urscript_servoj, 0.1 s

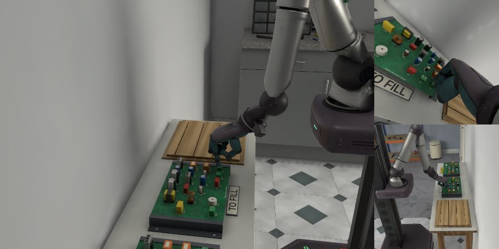R joints -29 35 3 135 46 -38 -19, 416 133 48, 10 -9 -99, 99 0 10, 0, tips 21 44 80, 17 51 126, 6 44 74, -10 40 66, -22 38 59. Torso joints 643. Base. Camera 347 1111 586, 15 -91 -39, -99 -17 -1
servoj([-0.4974, 0.6180, 0.0553, 2.3625, 0.7967, -0.6551, -0.3274])
rq_move(255)
set_thumb([0.021, 0.044, 0.080])
set_index([0.017, 0.051, 0.126])
set_middle([0.006, 0.044, 0.074])
set_ring([-0.010, 0.040, 0.066])
set_little([-0.022, 0.038, 0.059])
set_torso([0.643])
set_base([0.000, 0.000, 0.0000])

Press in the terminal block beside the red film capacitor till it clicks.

servoj([-0.5652, 0.6356, 0.0690, 2.3179, 0.9161, -0.6550, -0.3826])
set_index([0.017, 0.048, 0.125])
set_little([-0.022, 0.038, 0.060])
set_base([0.000, 0.000, 0.0002])
